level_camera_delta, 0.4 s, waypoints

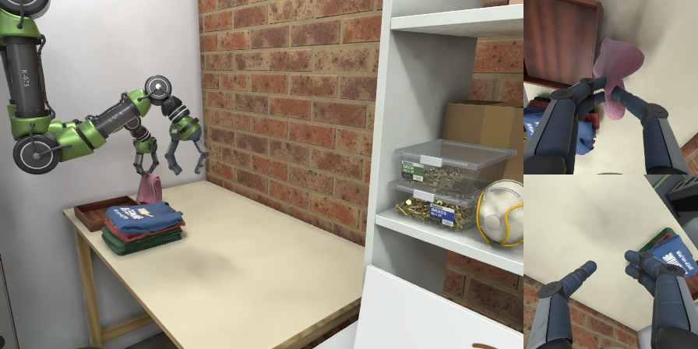R -218 290 1102, 0 100 0, -100 0 8, 40, tips 0 -29 145, 12 28 147, -12 28 146. L -480 430 1564, -5 100 -4, 70 7 72, 2, tips 0 8 144, 12 -13 146, -12 -11 146. Base. Camera 587, 0 27 96, 100 0 0

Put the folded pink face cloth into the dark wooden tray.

R500500500500500500501t500500500i500500500m500500500 L379573405523510473498t500472482i500523489m500523488 B500500500
